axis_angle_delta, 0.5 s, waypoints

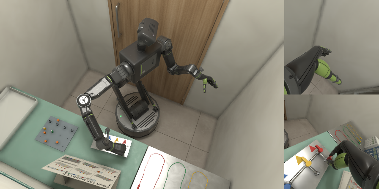R 394 -525 64, 0 1 -100, 71 71 1, 3, tips 16 34 125, 16 59 125, 7 45 63, -10 43 56, -22 42 50. L 522 278 183, 82 -30 -49, -29 -95 9, 96, tips 15 12 123, 21 -106 124, 4 -106 125, -13 -107 122, -28 -104 102. Base. Camera 757 -723 1542, -35 36 -86, 68 73 3

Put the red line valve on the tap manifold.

right position: 0.0 0.0 0.1; rotation: -0.44 -0.42 0.79 0.1; gripper: 1.4; thumb: -0.1 -0.9 0.0; index: -0.1 0.8 0.0; middle: 0.0 -0.1 0.7; ring: 0.0 -0.2 0.6; little: 0.0 -0.2 0.4
left position: 0.0 0.0 0.0; rotation: 0.04 -0.40 0.92 0.4
base: 0.0 0.0 0.0
